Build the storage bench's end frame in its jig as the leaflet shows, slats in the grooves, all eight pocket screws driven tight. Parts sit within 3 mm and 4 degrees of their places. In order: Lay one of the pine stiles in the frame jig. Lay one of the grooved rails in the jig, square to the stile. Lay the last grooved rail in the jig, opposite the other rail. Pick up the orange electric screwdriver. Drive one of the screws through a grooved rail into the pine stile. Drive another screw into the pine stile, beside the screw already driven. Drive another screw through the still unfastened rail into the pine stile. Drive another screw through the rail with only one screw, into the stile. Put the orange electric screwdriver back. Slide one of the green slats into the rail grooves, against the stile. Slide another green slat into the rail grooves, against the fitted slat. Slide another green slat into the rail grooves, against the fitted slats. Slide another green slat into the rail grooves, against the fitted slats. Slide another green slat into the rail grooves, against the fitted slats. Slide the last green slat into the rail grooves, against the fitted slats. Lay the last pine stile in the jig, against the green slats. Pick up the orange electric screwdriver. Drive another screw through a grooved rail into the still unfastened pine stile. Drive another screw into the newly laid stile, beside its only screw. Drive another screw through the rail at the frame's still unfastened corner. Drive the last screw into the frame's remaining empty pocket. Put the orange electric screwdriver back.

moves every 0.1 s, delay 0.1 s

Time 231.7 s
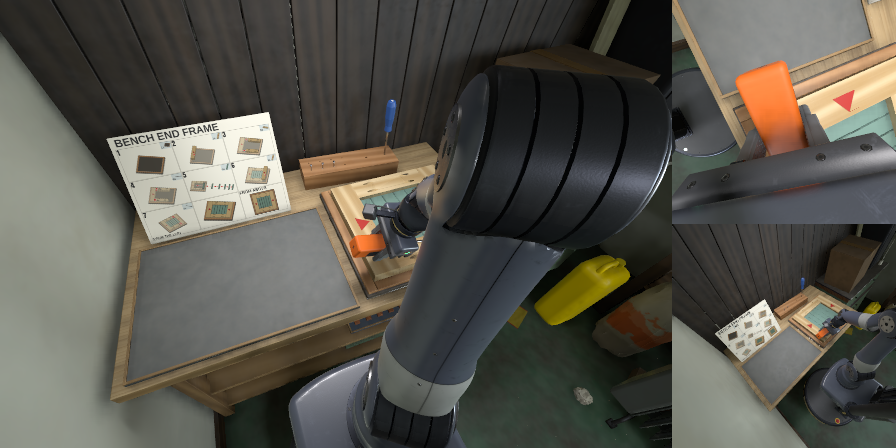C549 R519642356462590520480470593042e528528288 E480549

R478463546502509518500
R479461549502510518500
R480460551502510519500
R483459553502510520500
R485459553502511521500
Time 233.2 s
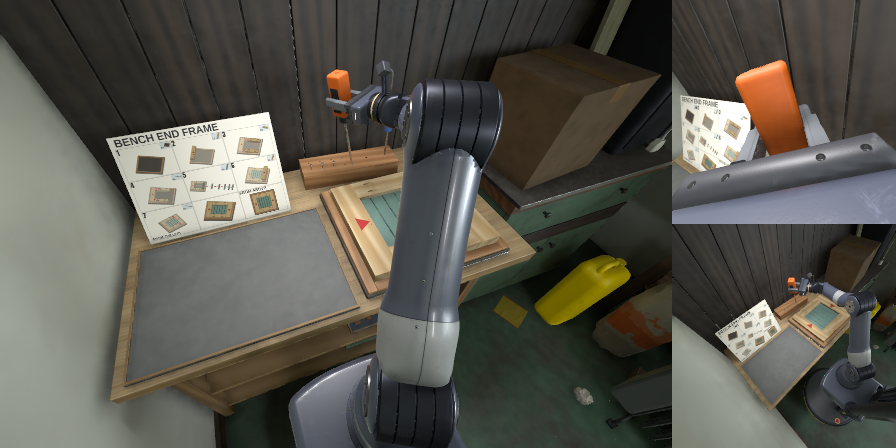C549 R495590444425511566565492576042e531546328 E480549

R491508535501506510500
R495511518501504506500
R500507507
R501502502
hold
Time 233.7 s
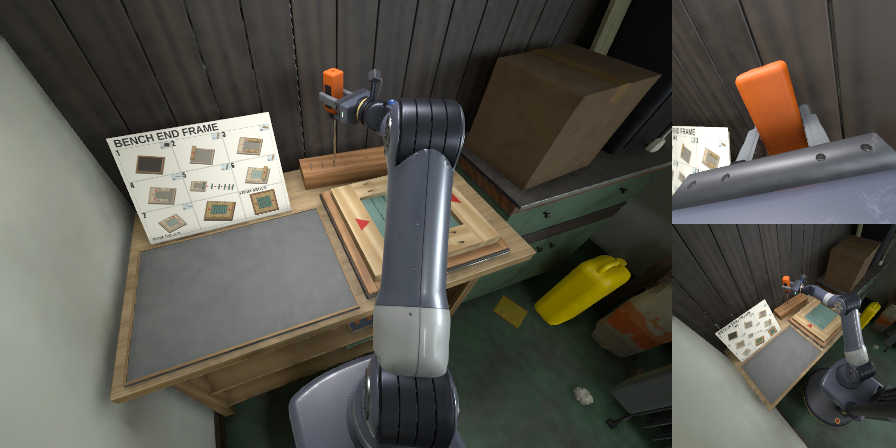C549 R492594457430500571571500570042e528557340 E480549

hold
hold
hold
R501498498
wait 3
R500502499501500501500
R499504498502500502500
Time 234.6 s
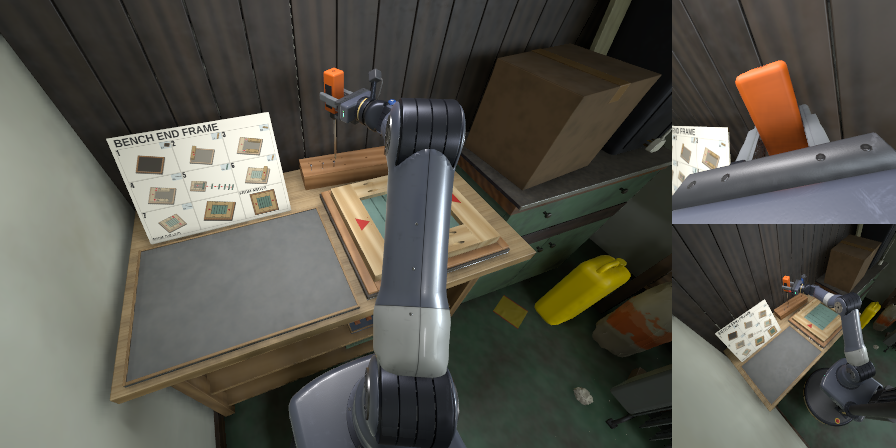C549 R492594457430501571571500570042e528556340 E480549

R499505498
R500505498
R500505499
R500506499
R500507499
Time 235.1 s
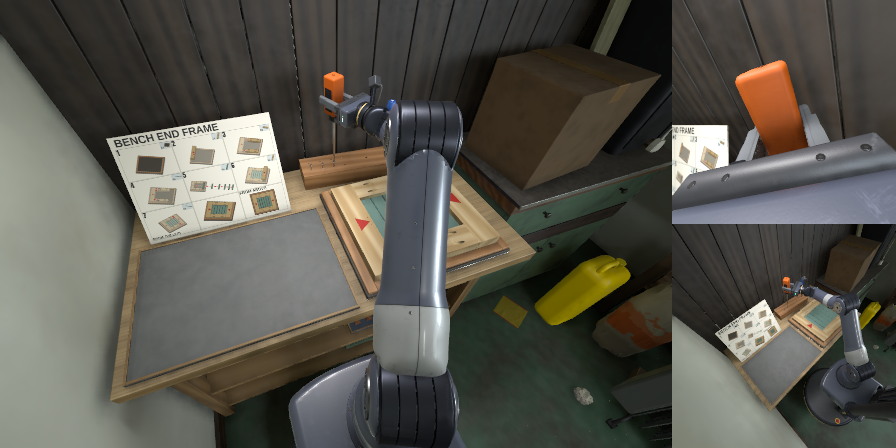C549 R492597457430498571571500570042e528558341 E480549

hold
hold
hold
hold
hold
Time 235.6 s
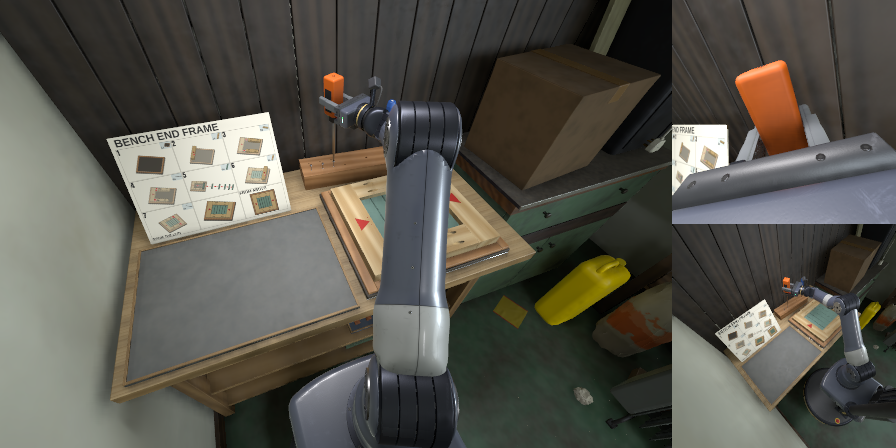C549 R491597457430497571571500570042e528558341 E480549

R500500500
R500494500
R500482499
R501471498
R501467498
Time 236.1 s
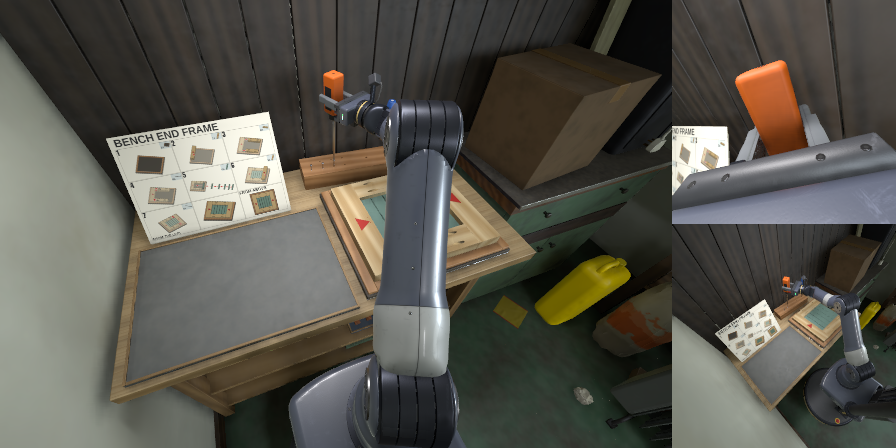C549 R491594457430498571571500570042e528557340 E480549

R500468499
R500480499
hold
hold
hold
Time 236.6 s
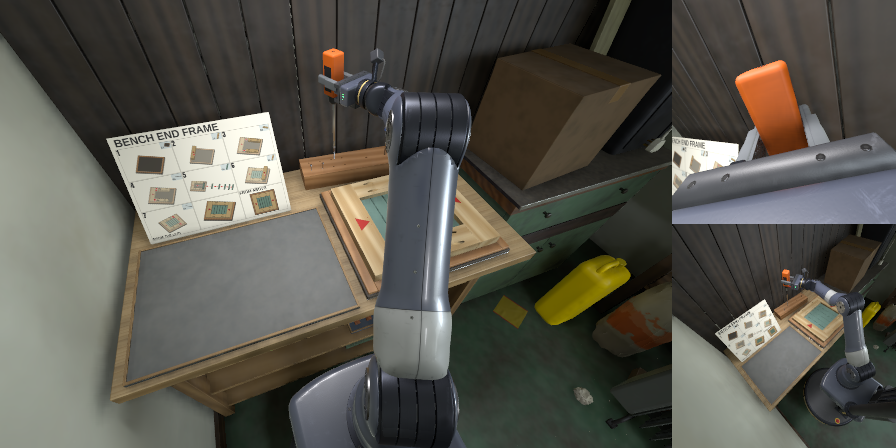C549 R491583457430498571571500570042e528553336 E480549

hold
R505495487500498497500
R511492475499496493500
R518488461499494489500
R521490452499492486500
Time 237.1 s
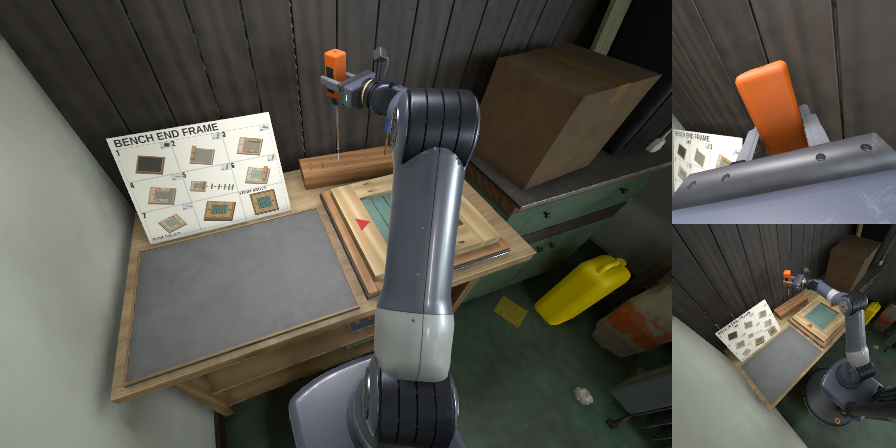C549 R494581452428502569569497572042e530550332 E480549

R519495445499491483500
R512504444498489480500
R500517445498488478500
R490530446498487476500
R488538445498486475500
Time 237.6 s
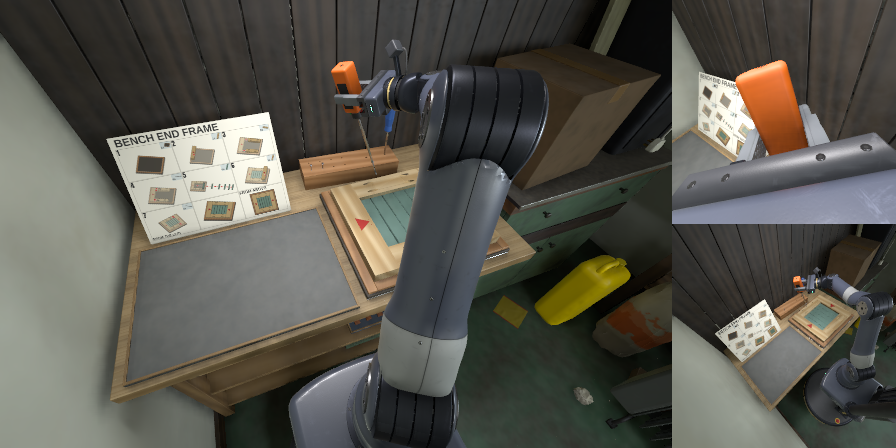C549 R501582424422529555551479583042e532537314 E480549

R491540446498487476500
R495541447498488478500
R498542448498488479500
R502542449498489480500
R506542450498490480500
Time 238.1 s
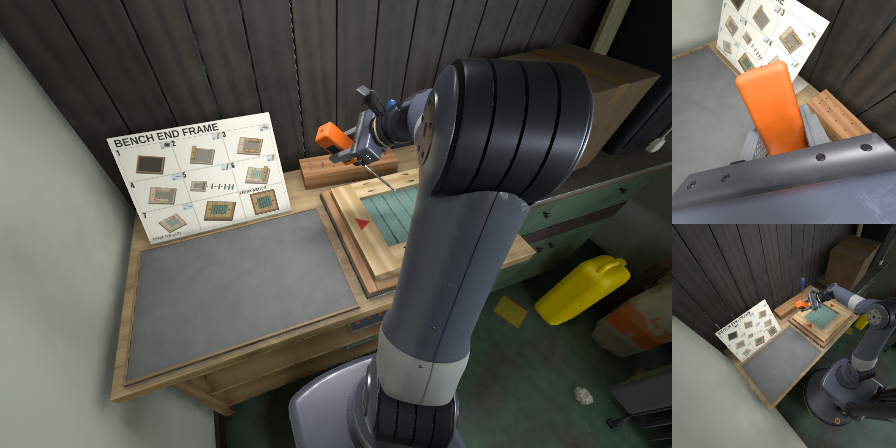C549 R497605395431563536518466592042e528530299 E480549

R509543450498490481500
R512542451498490482500
R515542451498490482500
R517539454498491483500
R518533463498492486500
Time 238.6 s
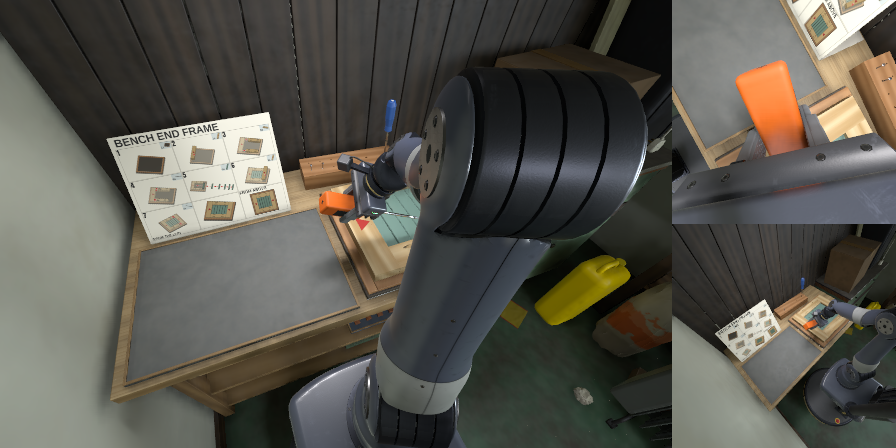C549 R502629368452585523488468594042e526528288 E480549

R518528472499494489500
R518520487499497493500
R517513498
R511506503
hold
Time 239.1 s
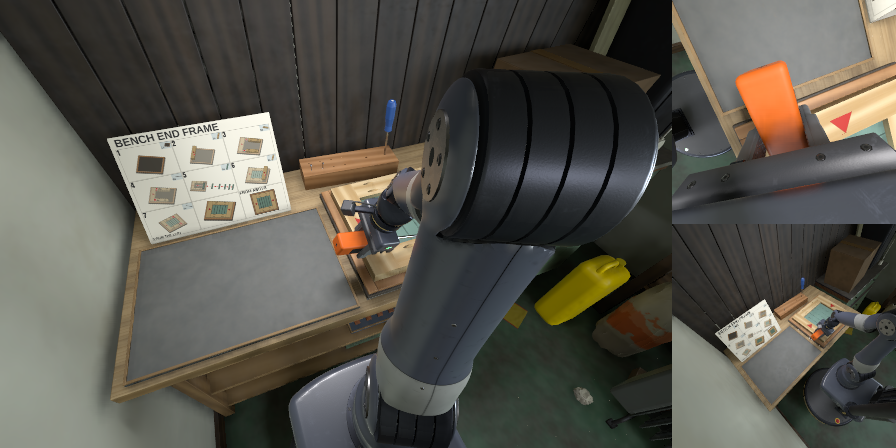C549 R512643356465592517475473593042e526528288 E480549

hold
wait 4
R500499500
hold
hold
hold
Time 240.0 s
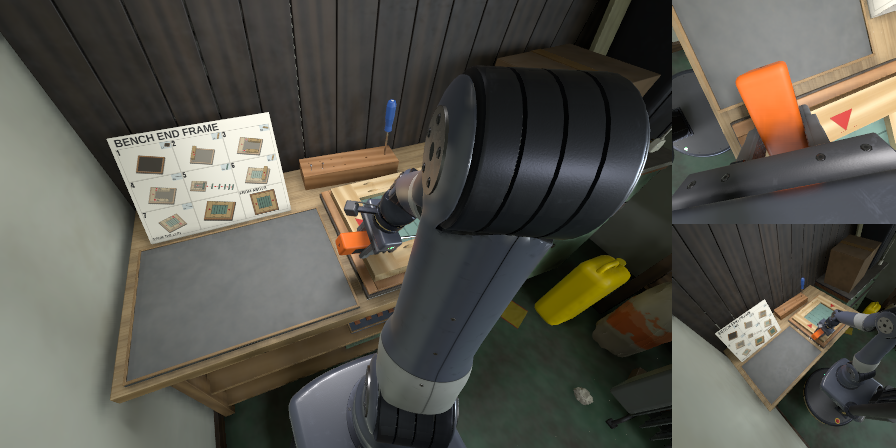C549 R512643356465592517475473593042e526528289 E480549

R505501502
R510504504
R515505505
R517504505
R517504505
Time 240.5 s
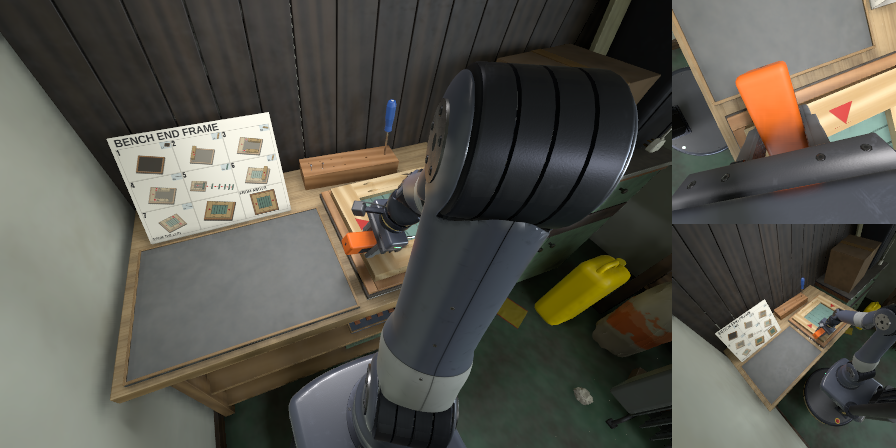C549 R517645358465592517475473593042e528529292 E480549

R517504506
R516504505
R514504504
R512503504
R511503503
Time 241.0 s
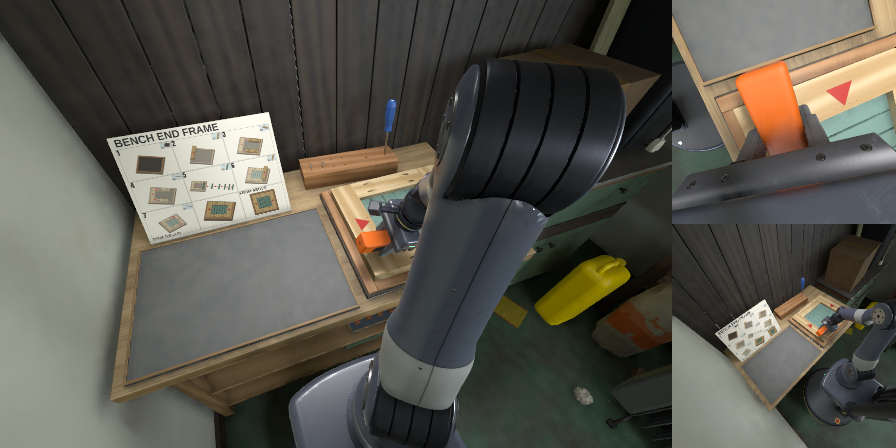C549 R525648361465592517475473593042e531530297 E480549

R510503503
R510503503
R509502503
R509502503
R509502504
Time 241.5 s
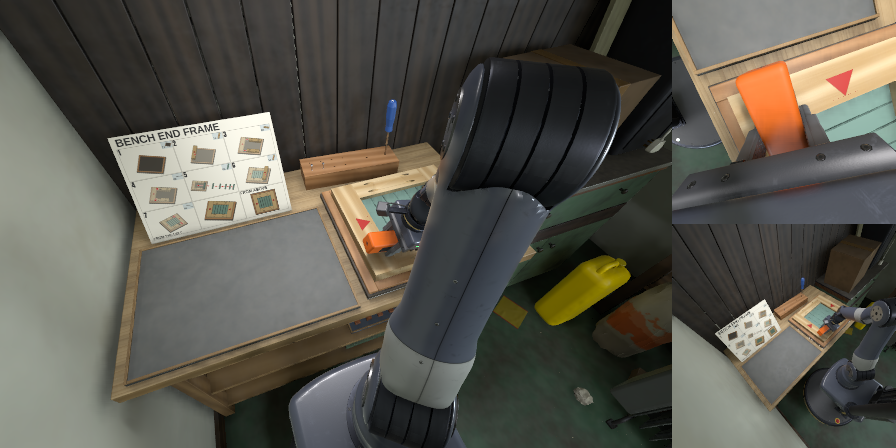C549 R530650363466592517474473593042e534531301 E480549

R509501504501500501500
hold
R509500505
hold
hold
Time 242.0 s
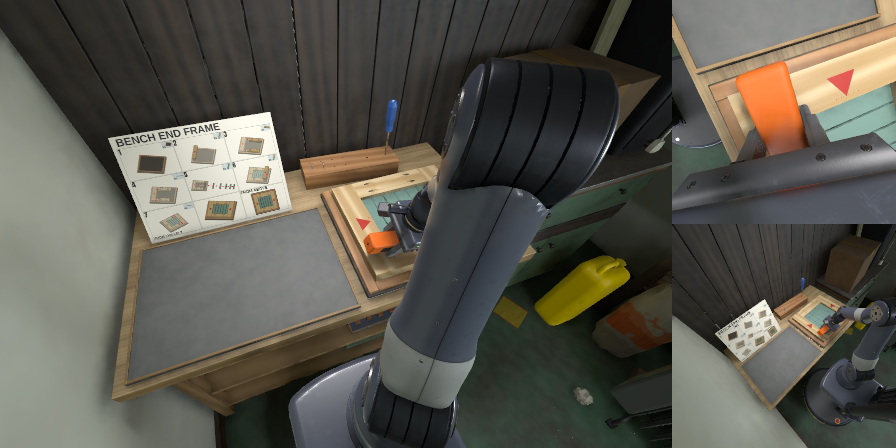C549 R530650363465592517474473593042e534532301 E480549

R510500504
hold
R510501505
hold
hold
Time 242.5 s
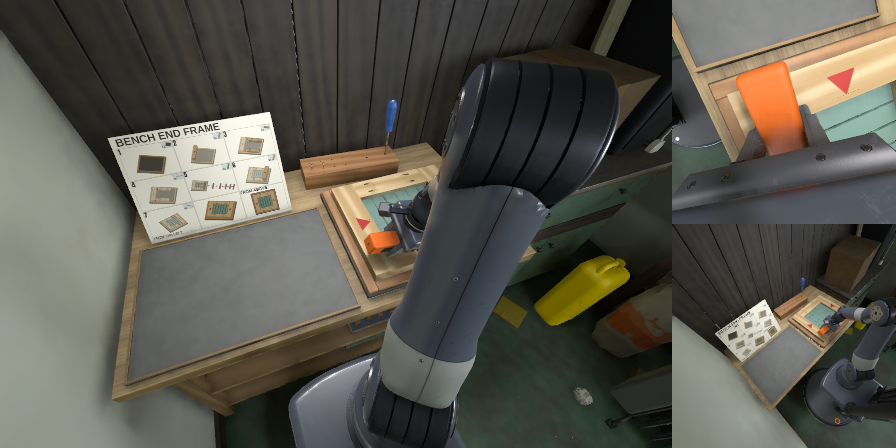C549 R531650363465592517474473593042e535532302 E480549

hold
hold
R509500505
hold
R509500504
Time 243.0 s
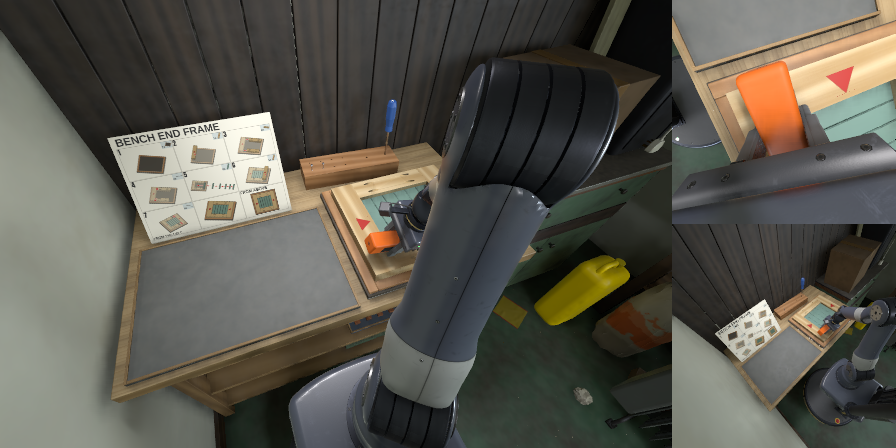C549 R531650363465592517474473593042e535532302 E480549

R509501504
hold
R509500504
R509500504
hold
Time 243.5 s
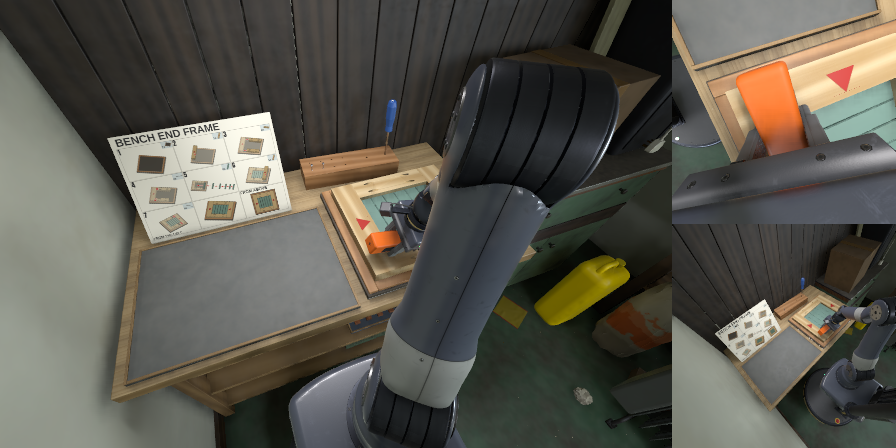C549 R531650363465592517474473593042e535532302 E480549

hold
R508500504
R508500504
R508500504
R508500504
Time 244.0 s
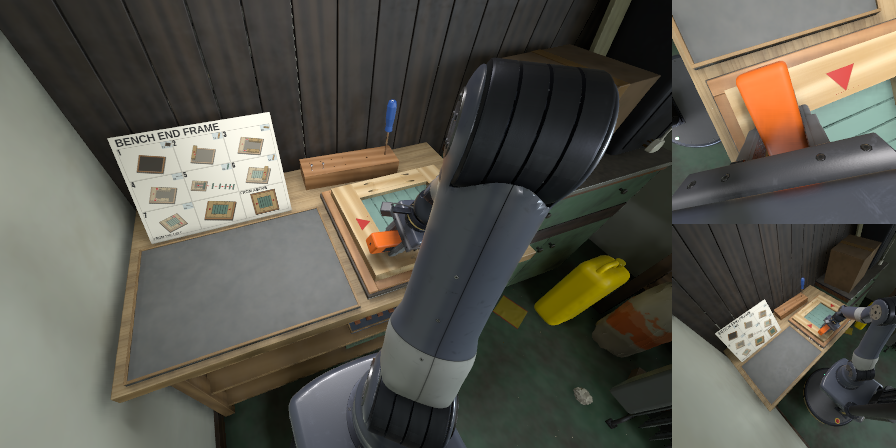C549 R532650363465592517474473593042e535532302 E480549

R508500504
R508500504
hold
R508500504
hold
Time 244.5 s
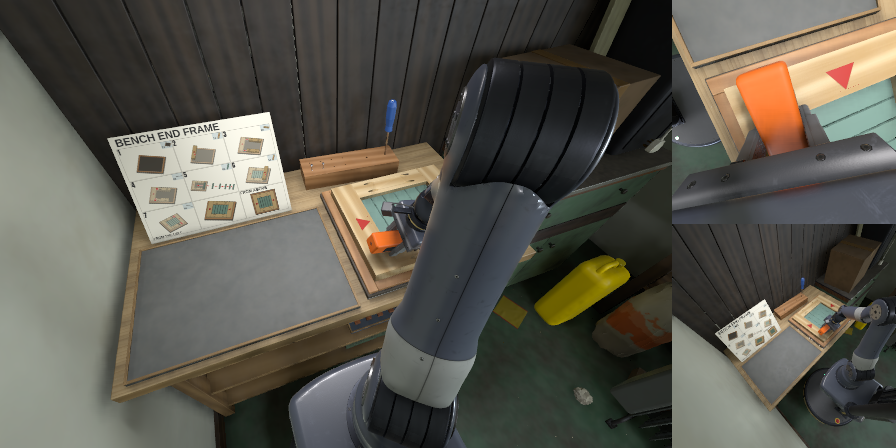C549 R532650364465592517474473593042e535532303 E480549

hold
R507500504
R507500504
hold
hold
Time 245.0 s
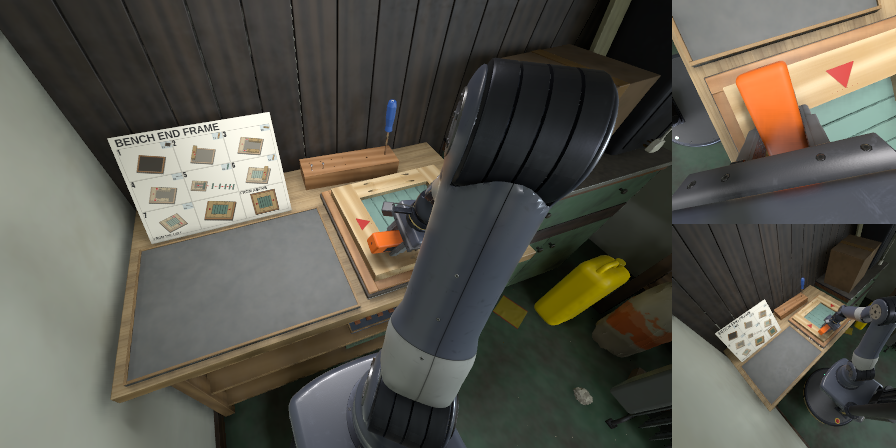C549 R532651364465592517474473593042e535532303 E480549

hold
hold
hold
hold
hold
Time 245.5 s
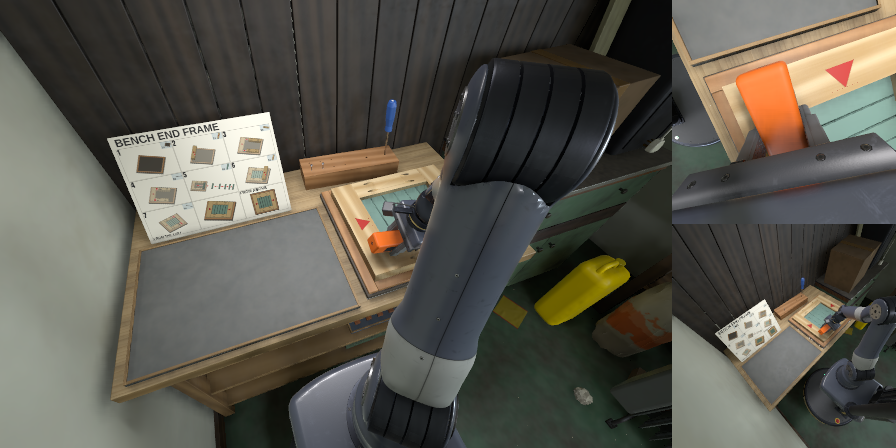C549 R533651364465592517474473593042e535532303 E480549

R506499503
R507500503
hold
hold
R507499504
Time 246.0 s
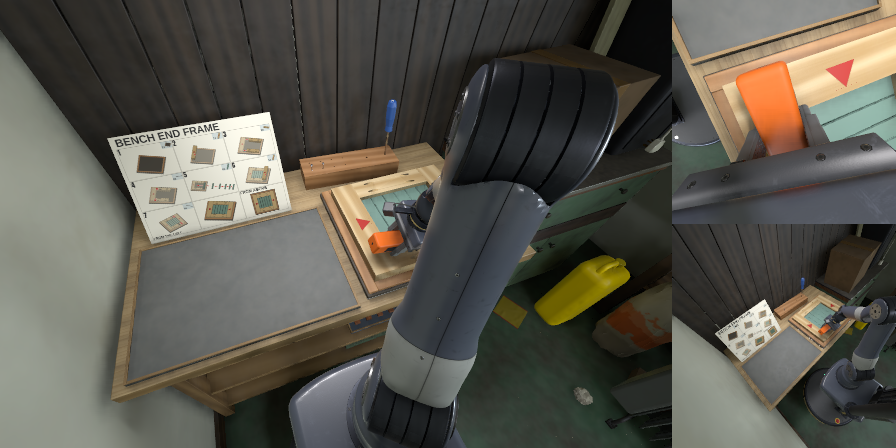C549 R533651364465592517474473593042e536532303 E480549

hold
R507500504
hold
hold
R507500503
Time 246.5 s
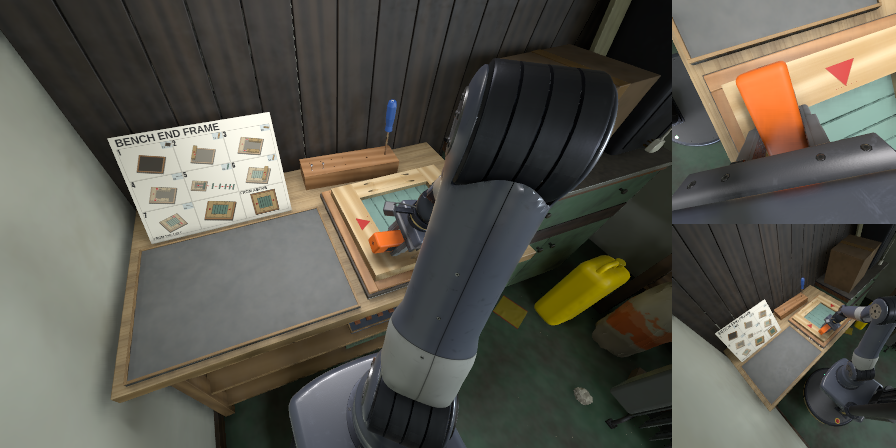C549 R533651364465592517474473593042e536532303 E480549

R507500503
R507500504
hold
R507500504
hold
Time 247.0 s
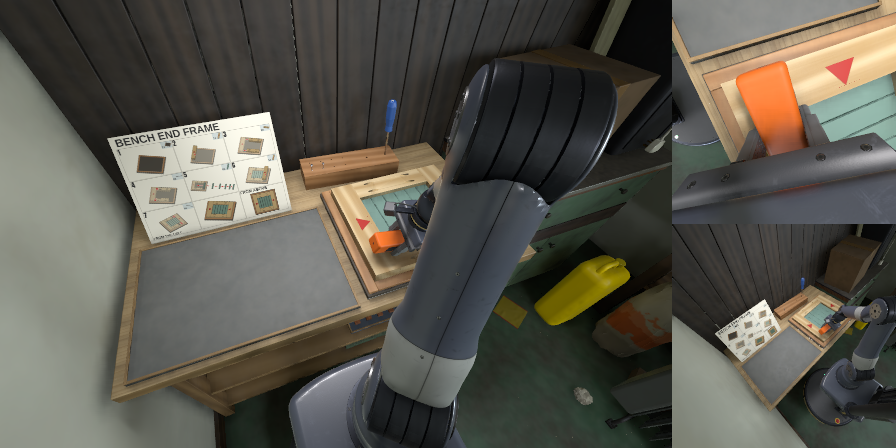C549 R534651364465592517474473593042e536533304 E480549

R508500504
hold
hold
hold
R508500504
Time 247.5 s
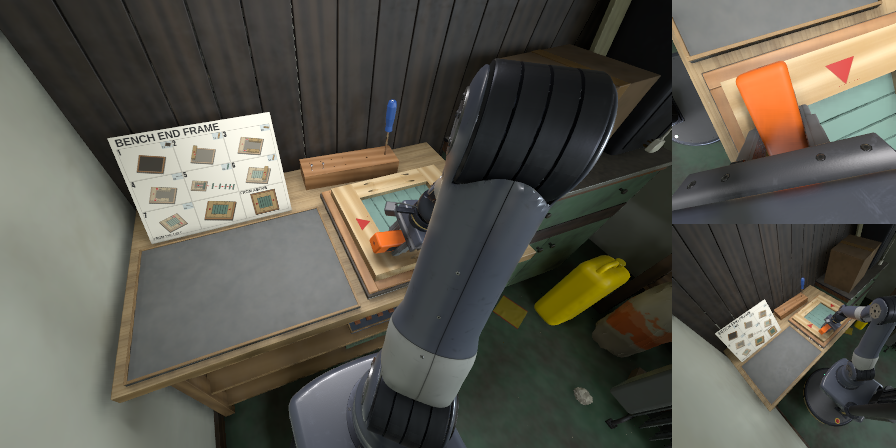C549 R534651364465592517474473593042e536533304 E480549

hold
hold
hold
R508500505
hold
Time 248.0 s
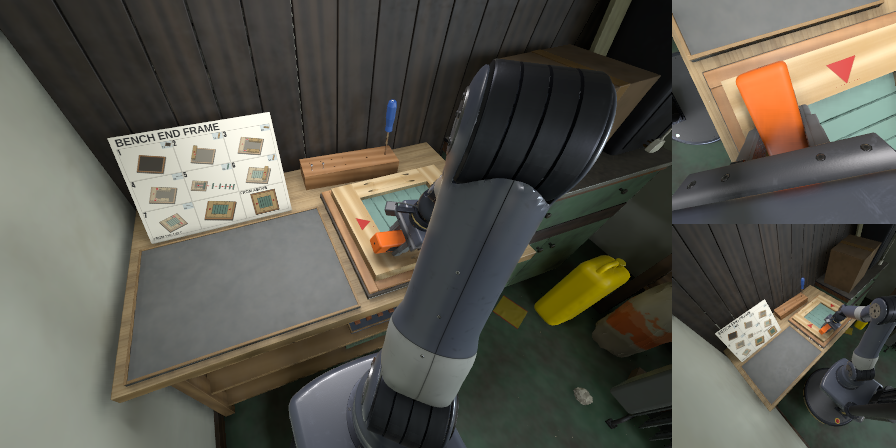C549 R534651364465593516473474593042e536533304 E480549

hold
R509500505
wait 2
R503497503
R495494500
R486492495
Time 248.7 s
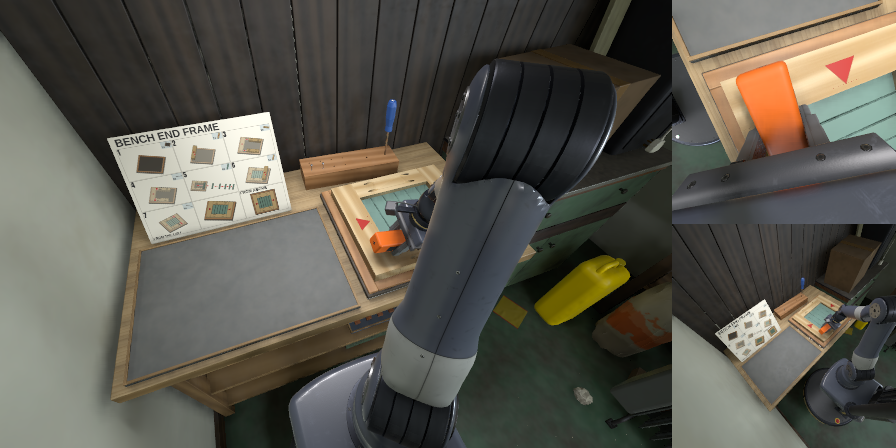C549 R533651364464592517474473593042e536533304 E480549

R477490492
R470488491
R467485494500501502500
R470480507500503507500
R473473522501506511500
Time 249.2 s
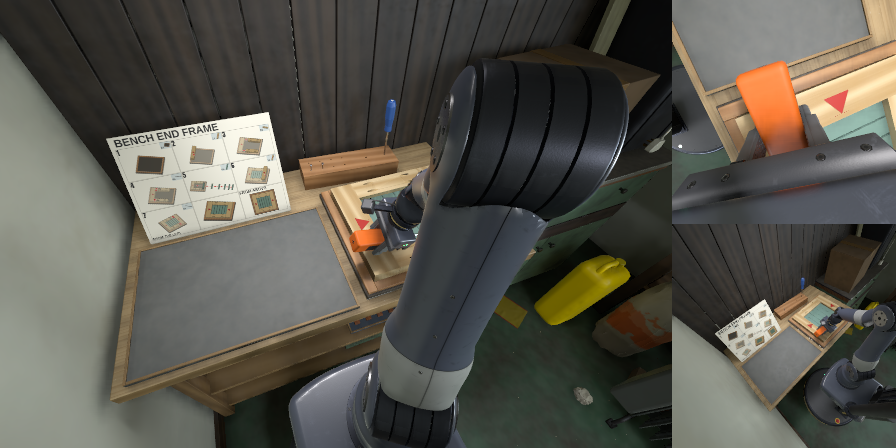C549 R519645361463591518476472593042e530530295 E480549

R475467534501508515500
R475462541502509518500
R475459545502510520500
R477458546502510520500
R480458547502511521500
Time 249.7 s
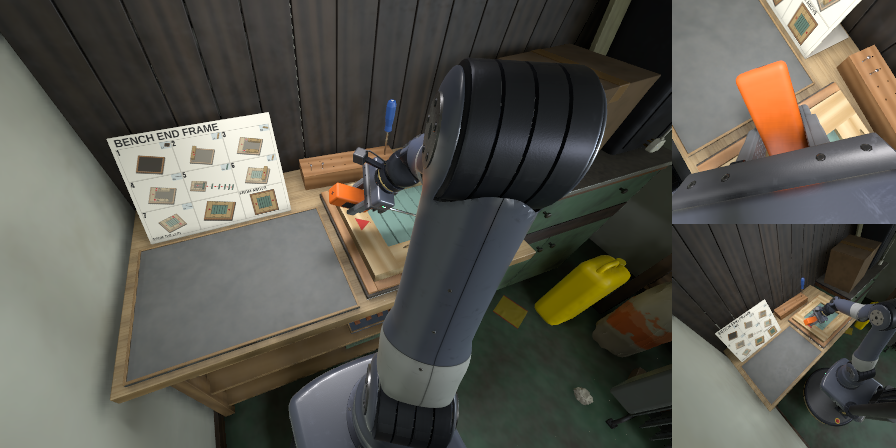C549 R505626382442576528501466594042e529530298 E480549

R483457547502512521500
R485456549503512523500
R487458549503512523500
R491459550502513524500
R493460550503514526500
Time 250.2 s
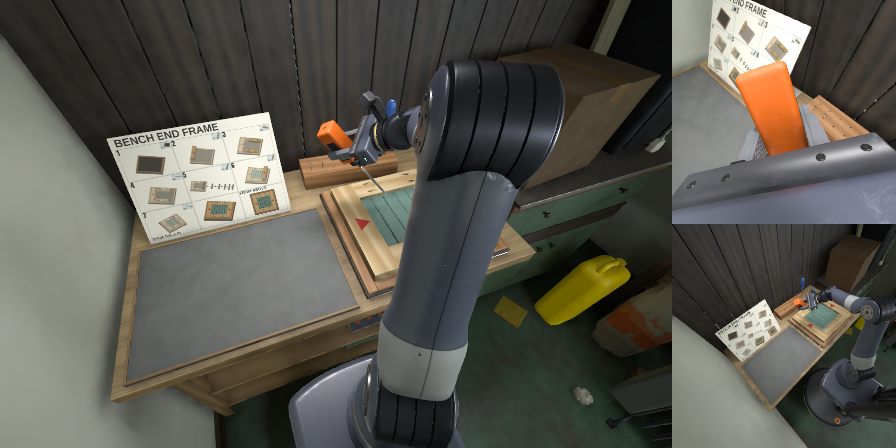C549 R496603408424547545535471589042e530534308 E480549

R493466551503514525500
R492473552503513524500
R487484555502511521500
R482494555502510518500
R480500552502509515500
